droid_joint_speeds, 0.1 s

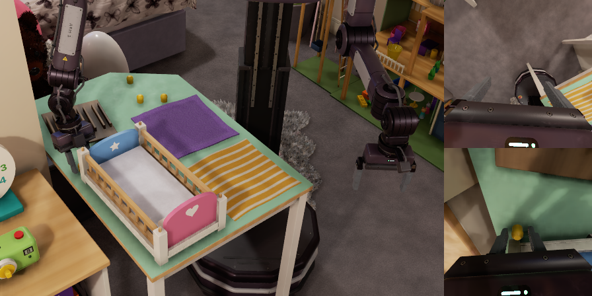R joints 19 69 -95 60 -1 20 53, 248 -539 758, 23 19 -95, -64 76 0, 41. L joints 0 -1 6 93 2 -93 -8, 450 264 909, 0 -1 -100, 0 -100 1, 110. Torso joints 917. Base. Camera 1531 -169 1964, -75 2 -66, 0 100 4

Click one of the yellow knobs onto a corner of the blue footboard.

[0.00, 0.00, 0.00, 0.00, 0.00, 0.00, 0.00, 0.97, 0.00, 0.00, 0.00, 0.00, 0.00, 0.00, 0.00, 0.00, 0.000, 0.000, 0.000, 0.00]
